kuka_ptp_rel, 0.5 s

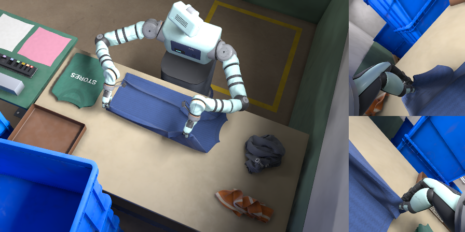R joints 49 69 -28 111 72 -83 71, 589 -300 872, 10 0 -99, 99 0 10, 0, tips 11 29 105, 17 40 105, 3 42 106. L joints 76 54 -35 100 89 -113 85, 620 193 966, 0 0 -100, -100 1 0, 0, tips 12 -30 105, 18 -41 105, 4 -40 105. Torso joints 156. Base. Camera 1421 357 2671, -45 -14 -88, -37 93 5

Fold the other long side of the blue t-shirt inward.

R: PTP_REL {A1 -1.34, A2 -1.37, A3 -0.93, A4 -1.35, A5 -2.16, A6 1.74, A7 -1.03}
L: PTP_REL {A1 -2.12, A2 -1.00, A3 -0.22, A4 -0.53, A5 -2.34, A6 1.75, A7 -1.25}
SET_torso({t1 9.4})
